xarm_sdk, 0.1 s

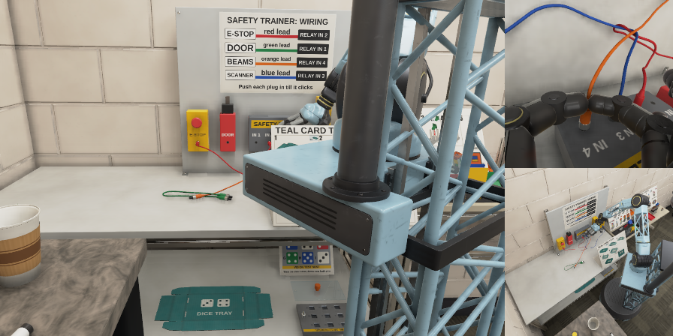R 635 -324 140, 35 36 -86, 41 77 49, 0, tips 0 -13 159, 30 95 176, 0 9 161, -30 95 176. Camera -358 591 474, 77 -56 -30, -58 -81 1
arm.set_servo_cartesian([635.4, -324.3, 139.9, 150.4, 7.1, 148.2])
arm.set_gripper_position(0)
arm.move_thumb(0.0, -12.8, 158.9)
arm.move_index(30.3, 94.5, 175.7)
arm.move_middle(0.0, 8.8, 161.0)
arm.move_ring(-30.3, 94.7, 175.9)

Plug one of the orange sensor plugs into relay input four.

arm.set_servo_cartesian([641.4, -330.8, 142.9, 150.4, 7.8, 148.0])
arm.move_thumb(0.0, 2.6, 147.9)
arm.move_index(30.3, 95.5, 175.7)
arm.move_middle(0.0, -14.8, 143.9)
arm.move_ring(-30.3, 95.6, 175.8)
